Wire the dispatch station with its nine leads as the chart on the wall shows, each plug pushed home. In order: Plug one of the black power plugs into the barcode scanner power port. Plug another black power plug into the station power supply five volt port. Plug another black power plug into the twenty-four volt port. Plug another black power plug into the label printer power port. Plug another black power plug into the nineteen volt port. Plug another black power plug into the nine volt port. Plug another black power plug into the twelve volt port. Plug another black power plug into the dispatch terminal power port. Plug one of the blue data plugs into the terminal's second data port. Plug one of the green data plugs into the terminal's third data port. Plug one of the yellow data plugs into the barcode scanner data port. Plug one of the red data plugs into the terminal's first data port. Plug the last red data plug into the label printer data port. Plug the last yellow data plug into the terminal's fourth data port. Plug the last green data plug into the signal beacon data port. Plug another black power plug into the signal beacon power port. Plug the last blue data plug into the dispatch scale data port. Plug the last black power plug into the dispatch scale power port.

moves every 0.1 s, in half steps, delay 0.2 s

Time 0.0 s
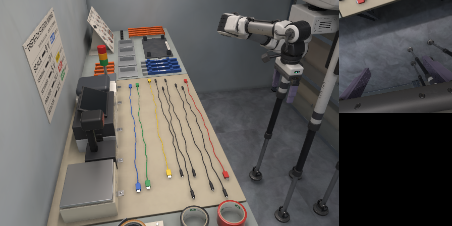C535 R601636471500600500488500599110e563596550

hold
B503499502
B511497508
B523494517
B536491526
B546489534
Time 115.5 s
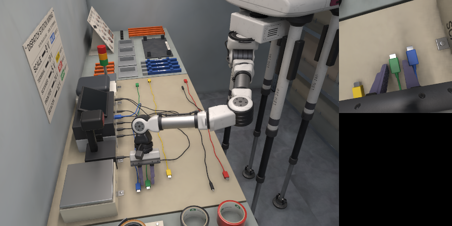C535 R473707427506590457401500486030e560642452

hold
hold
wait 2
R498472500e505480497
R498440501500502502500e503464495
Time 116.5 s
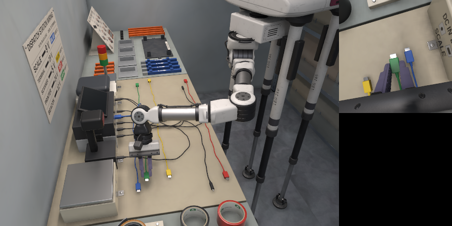C535 R472695429504590457400500490018e561636451

R479416555500536500500
R479430557500538498500e502464500
R476448558500538498500e498470501
R476462558500538500500e500474502
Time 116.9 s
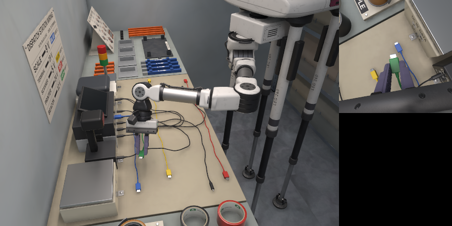C535 R469676439494590457401500514018e562627451

R478478559500538500500
R479484557500538500500
R478492559500538500500
R478500559500538500500
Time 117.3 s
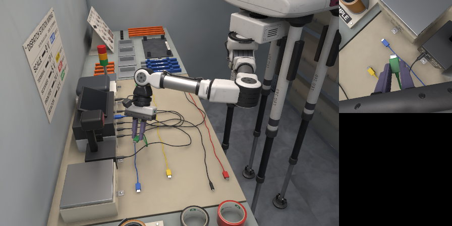C535 R465670449484590459407500537018e562622451

R476506560500538500500e494502501
R478508560500538500500
R478510560500538500500
R480510559500538500500
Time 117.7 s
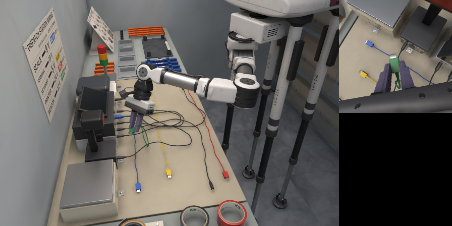C535 R460669461474590465421500561018e561622451

R480510559502538500500e489510502
R480510561501538502500e487506503
R480510561500538500500
R480512561500540500500
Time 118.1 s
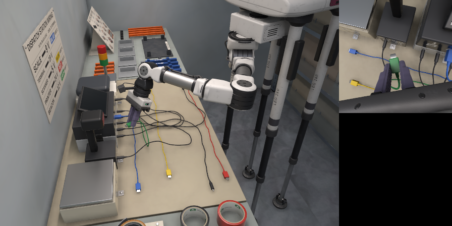C535 R455671475464590475443500582018e559624451

R480512559500538500500
R480510559500538500500
R483510556500534500500e480506506
R485508548502530500500e485504505
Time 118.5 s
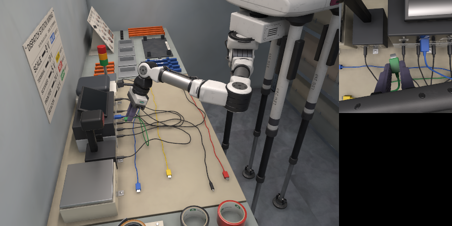C535 R451674488458590486468500595018e555627452

R491506529500518500500
hold
hold
hold
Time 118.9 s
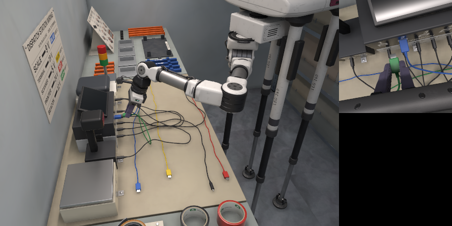C535 R448675496457590493485500599018e551628453

R500500500
R499500506
R493506531
R486514558500500502500
R480520575
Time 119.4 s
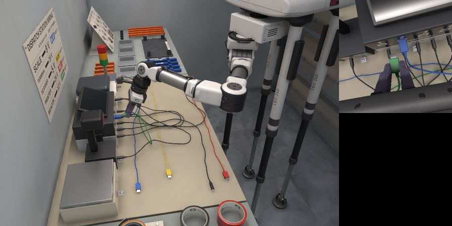C535 R448675497457590493485500599018e551628453

R477520573e444504522
R471518555502500500500e449502523
R468516533
R470510516
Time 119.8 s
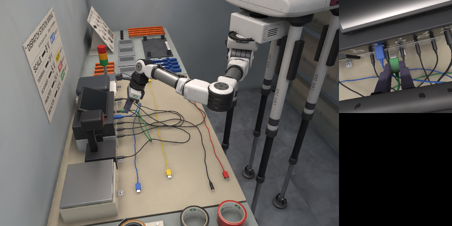C535 R444679511456589493485500599018e541629457

R473504502
R476500496
R478498497
R476498496500500502500
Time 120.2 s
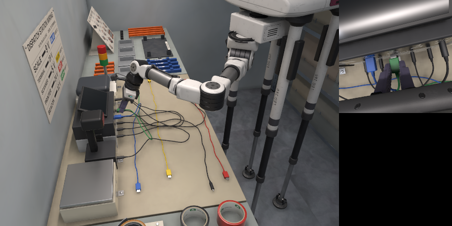C535 R438681514456590494485500599018e535630460

R475498494
R477498495
hold
hold
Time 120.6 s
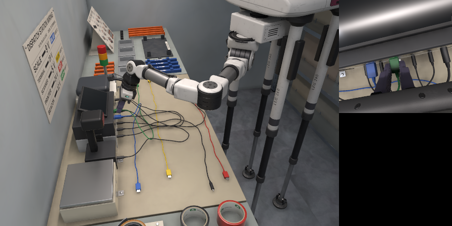C535 R435681514457590494485500599018e532631462

R494498499
R501498502
R503498503
hold
hold
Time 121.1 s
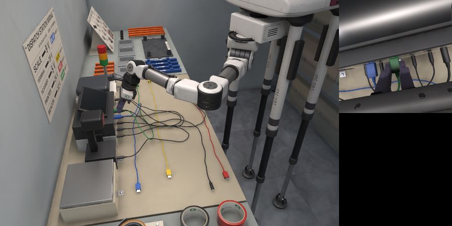C535 R435681514456590494485500599018e532631461

R500498500500500500500
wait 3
R502498500500500500512
hold
hold
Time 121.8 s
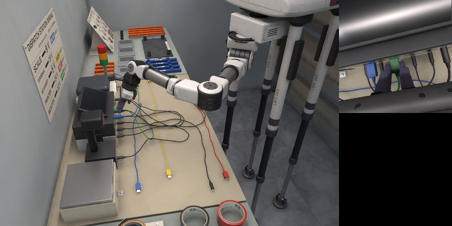C535 R435681514456590493485500599018e533631461

hold
hold
hold
R512472494500496500500
R526448486500490502500
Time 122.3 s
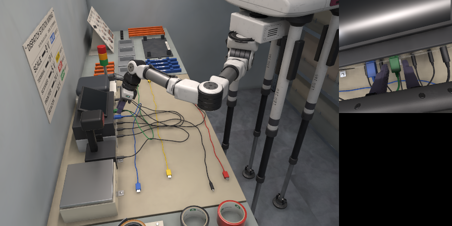C535 R436681514456590493485500599030e533631461

R539450464500478502500
R546476445500468500500e544480477
R548496435500462498500e546488478
R548506433500462498500e543496481
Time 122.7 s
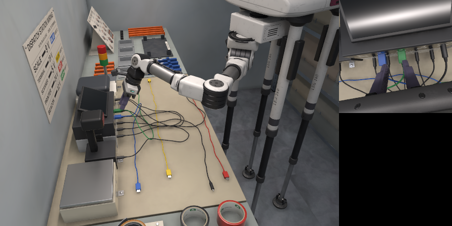C535 R441673509456589488474500597030e537628459

R548514433500462498500e543502483
R547518433500460500500e545500484
R548522433500460500500
R548520435500462500500
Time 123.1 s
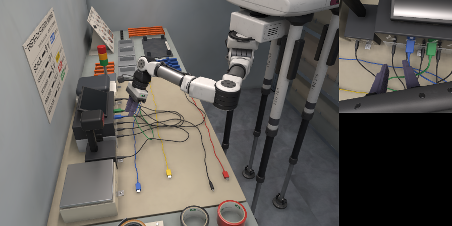C535 R451674495461589477449500586030e546626455

R548522435500462498500
R548524435500462498500e540510489
R548524433500462498500e539504491
R550524434500462500500e543506492
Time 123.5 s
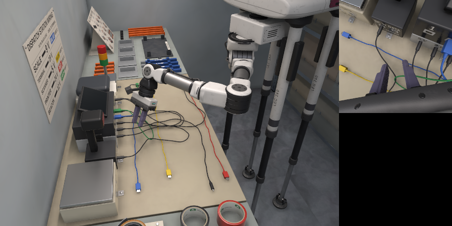C535 R460678483468589469429500571030e555629452

R550526436500460500500
R548524435500462500500
R548524435500462500500
R550526436500462500500e538508497
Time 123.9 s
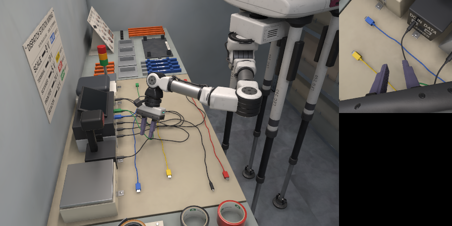C535 R472684468480590461411500545030e564631450

R549526438500462500500
R549526438500462500500
R549530438500460498500
R549530438500462498500e529512501
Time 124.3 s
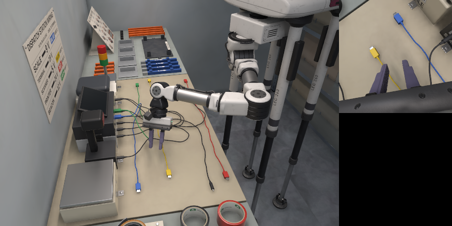C535 R482689454491590457402499520030e572633449

R546530443500466500500
R540526452500470500500
R523518471500482500500
hold
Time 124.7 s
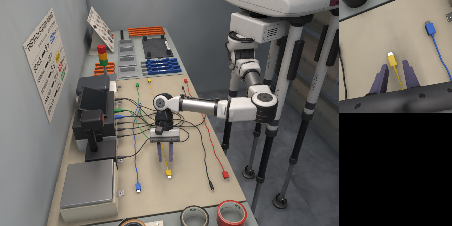C535 R492695442503590456400500494030e579637450

hold
R500498502500500500500
hold
hold
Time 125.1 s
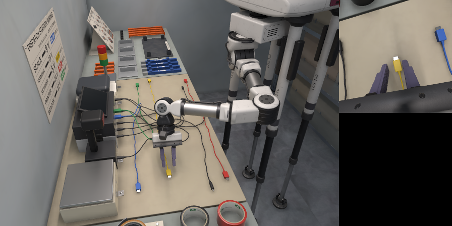C535 R494697440505590457401500488030e581639450

R497520503500496500500
R497540503500494500500
R497544503e491516502
R498534501500498500500
R500528502
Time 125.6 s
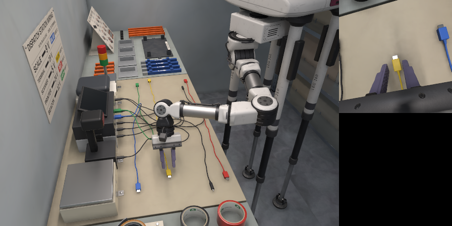C535 R493700440506590457401500486030e579641450

R500526502
R500516498
hold
R500502500500500500470
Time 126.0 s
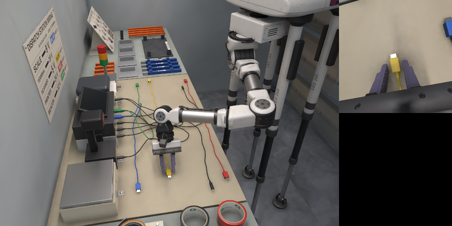C535 R493707440506590457401500485030e579644450

hold
hold
hold
hold
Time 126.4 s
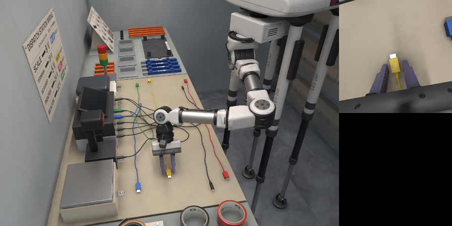C535 R493707440507590457401500485029e578644450

hold
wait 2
R498470500500502500500
R494438501500506500500
R483424502500518500500e501456494
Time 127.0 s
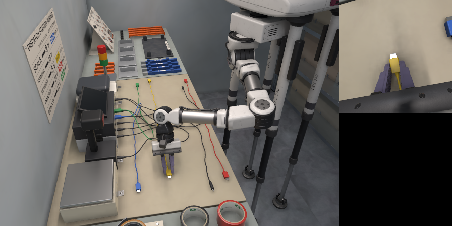C535 R493707440507590457401500485018e579644450

R474436504500530500500e499458496
R468452505500538500500e499466498
R466466504500540500500e502478499
R466474506500540500500e502480499
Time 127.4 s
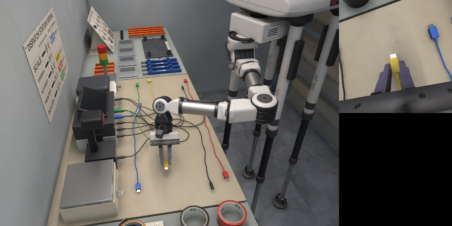C535 R490694441501590456400500497018e579637450

R464478506500540500500
R464480506500540500500
R466482506500540500500
R466486506500540500500
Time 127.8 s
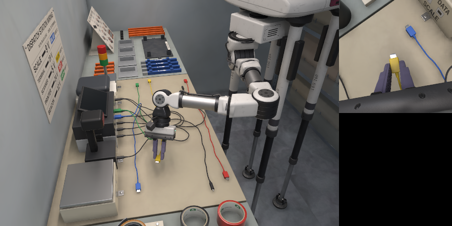C535 R483688442489590458403500526018e579632449

R466488506500540502500e500490500
R465492508500540502500
R467496509500540500500
R467504509500540500500
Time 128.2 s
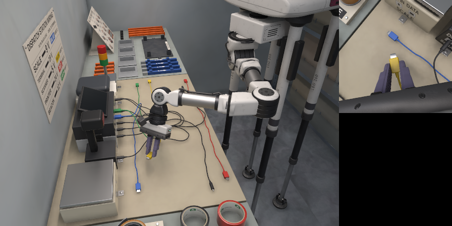C535 R477686443479590462413500549018e578631449

R467510509500540500500
R467512509500540502500
R467514509500540502500e494508501
R467516509500540500500
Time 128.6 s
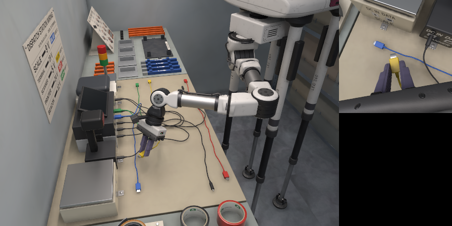C535 R469686445468590471433500574018e578632449

R467518509500540500500
R467518509500538500500
R469518509500538502500
R471518510500536502500
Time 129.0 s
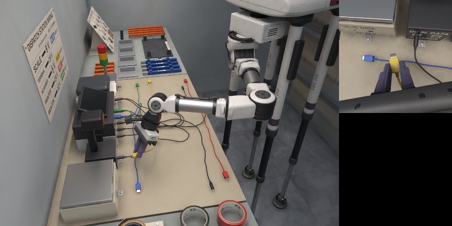C535 R462689447461590481457500590018e576635449

R475516509500532502500e487506501
R486508505498520500500e492498500
R496502501
R500500500500500500500
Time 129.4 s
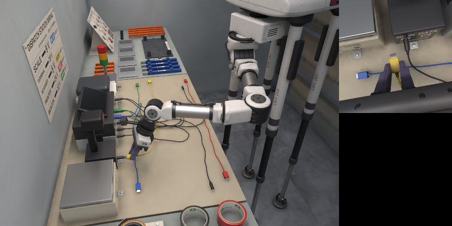C535 R456693449456590492482500598018e572638450

hold
R499502506
R493508531
R486514558
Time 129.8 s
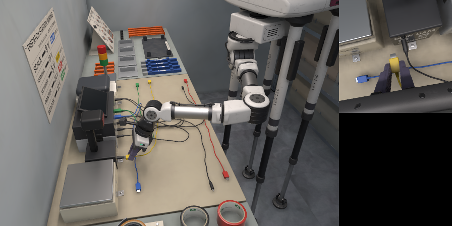C535 R455693449456590493484500599018e572638450

R481520574
R477522573502500500500e468510505
R471520555e464508506
R468514533e464504506
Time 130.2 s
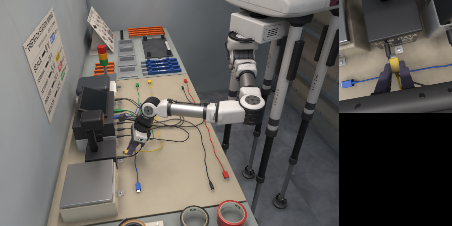C535 R452696461456590493484500599018e569639450

R470510514
R473504502
R476500496
R478500497
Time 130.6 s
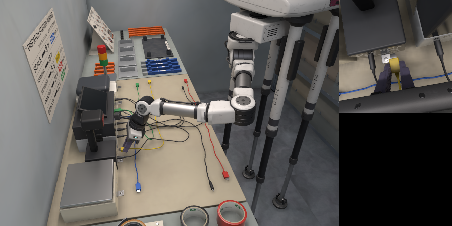C535 R446699467456590493484500599018e561641451

R476500498500502502500
R472500498
R474500498
hold
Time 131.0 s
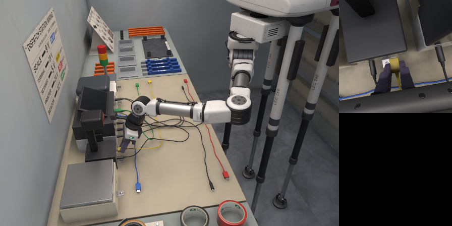C535 R444699467457590494485499599018e557641452

hold
R494500501
R501500502
R503500503
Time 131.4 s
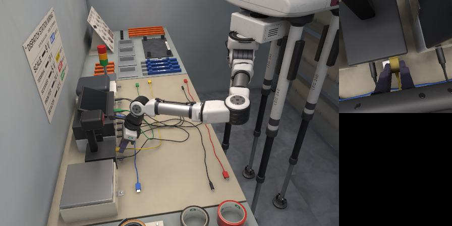C535 R443699467458590494485500599018e556641453

R503500503
hold
hold
R500500500500500500500
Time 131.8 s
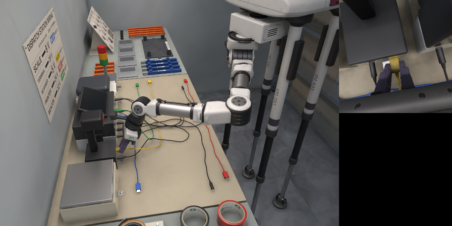C535 R443699467455589494485500599018e558641452

hold
hold
hold
R502500500500500500512
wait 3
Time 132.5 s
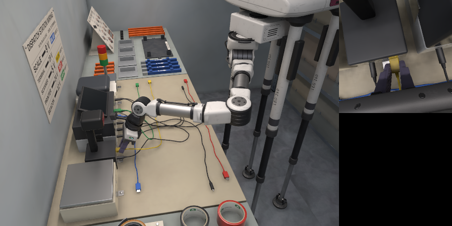C535 R443699467455589494485500599018e558642452

hold
hold
R517470498500496500500
R538444497500488500500
R563448486500476500500
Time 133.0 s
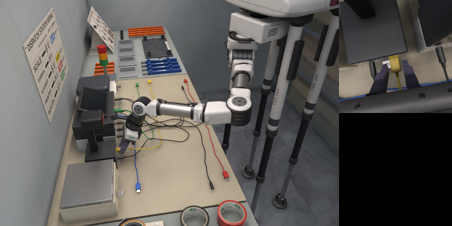C535 R443699467455589494485500599030e558642452

R582472476500466498500e566478489
R589490470500462498500e576486491
R589496470500460500500e575492495
R591500472500460500500e572494498
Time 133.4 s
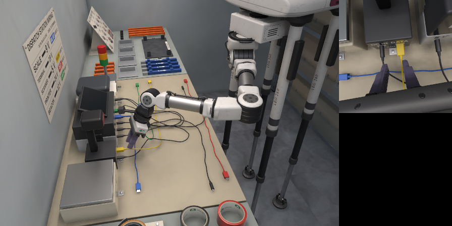C535 R452691465456589488473500596030e568637450

R591500472500460498500
R591502470500460498500
R591502470502460499500
R591502472502460499500e570500510
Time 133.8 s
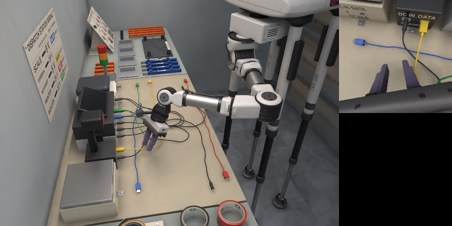C535 R473690458463589475444500583030e584636450

R591500472500460500500e565492513
R591500472500458500500
R591500472500458498500
R591500472500460498500
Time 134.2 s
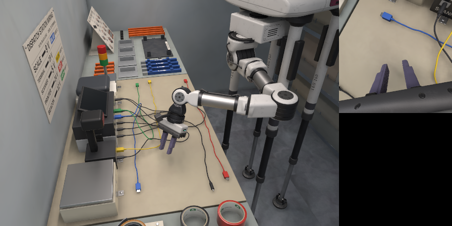C535 R490690453470590467425499566030e598636452

R593500472500460498500
R593502472500460500500e562498527
R592504474500460500500e561494529
R592508474500460498500
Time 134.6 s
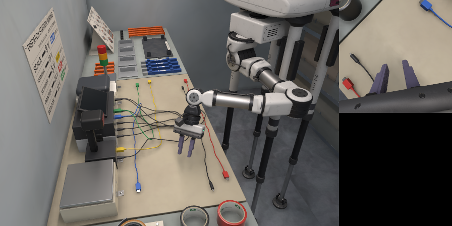C535 R512690446483590459408499538030e612637456

R592512474502460499500
R592518474502458500500
R590522474500460500500
R584524476500464498500e546506533
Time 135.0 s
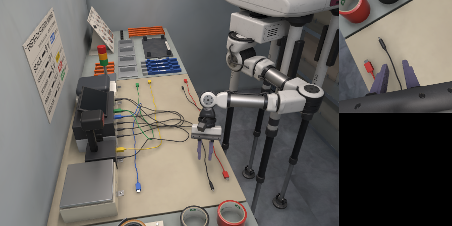C535 R531691441495590457401499510030e625637463

R570526481500470498500
R542518489500482500500
hold
R500500500
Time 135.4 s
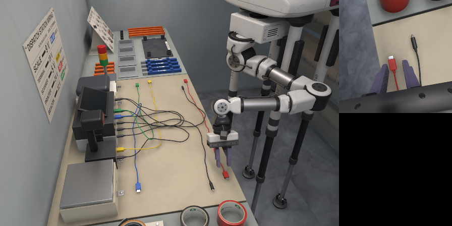C535 R548696436507590457401500484030e635639470

hold
R500502500
R497520503500504498500
R497538505500506498500
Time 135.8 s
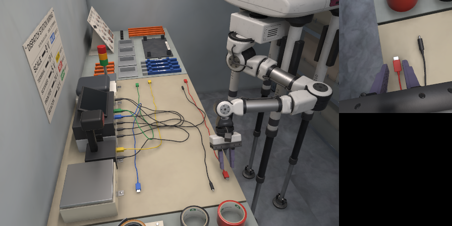C535 R550697435507590457402499481030e636640471

R497540505
R499532504500502500500
R500528502
R500526500
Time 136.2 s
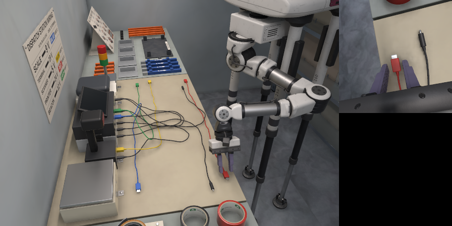C535 R549703436507590457401500484030e635643471

R500516500e498500500
hold
hold
R500502500500500500470
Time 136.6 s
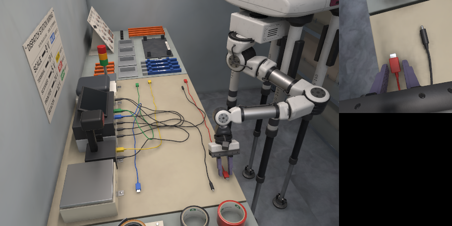C535 R549707436507590457401500484030e635645472

hold
hold
hold
hold
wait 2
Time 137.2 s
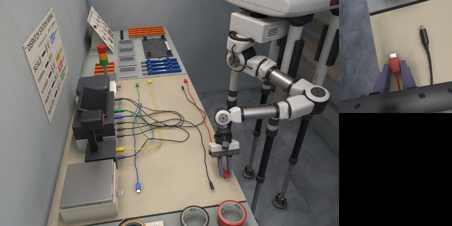C535 R549707436507590457401500484018e635644472

hold
R499470498500502500500
R496434499
R485410505500506500500e496458489
R471404512500514500500e486452482
